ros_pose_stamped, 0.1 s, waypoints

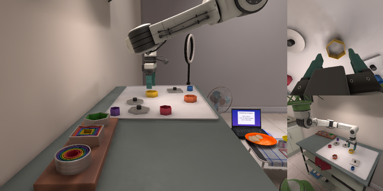R 735 -245 70, 0 0 -100, 3 -100 0, 76. Base. Camera 446 818 289, 29 -92 -25, -96 -29 -3
pose: {position: {x: 0.7348, y: -0.2447, z: 0.0696}, orientation: {x: -1.000, y: -0.017, z: 0.002, w: 0.001}}
gripper: {position: 0.0755}
base: {forward: 0.0000, left: 0.0000, turn_left: 0.000}

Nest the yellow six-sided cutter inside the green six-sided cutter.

pose: {position: {x: 0.7334, y: -0.2472, z: 0.0576}, orientation: {x: -1.000, y: -0.019, z: 0.000, w: -0.001}}
base: {forward: -0.0003, left: -0.0003, turn_left: 0.000}
